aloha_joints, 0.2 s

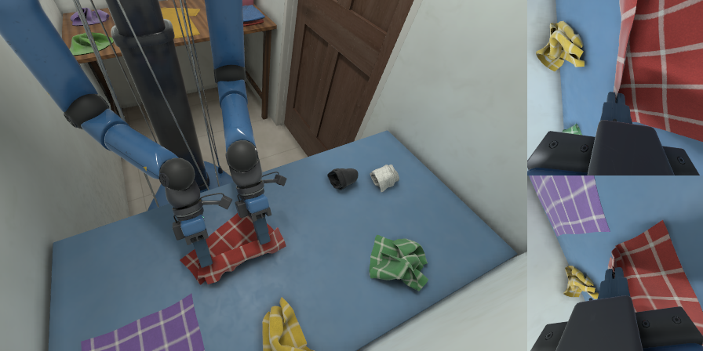R joints -36 4 88 -24 -59 129, 536 15 809, 64 3 -77, -77 -4 -64, 3. L joints -10 -7 101 -10 -55 -74, 528 169 809, 64 3 -77, -77 -4 -64, 2. Torso joints 699. Base. Camera 786 62 1444, -57 22 -79, 33 94 2
[-0.176, -0.129, 1.758, -0.180, -0.955, -1.287, 0.02, -0.620, 0.078, 1.532, -0.415, -1.035, 2.252, 0.03, 0.699, 0.000, 0.000, 0.000]

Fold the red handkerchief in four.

[-0.173, -0.115, 1.858, -0.153, -1.118, -1.321, 0.06, -0.614, 0.094, 1.630, -0.353, -1.191, 2.178, 0.06, 0.699, 0.000, 0.000, 0.000]
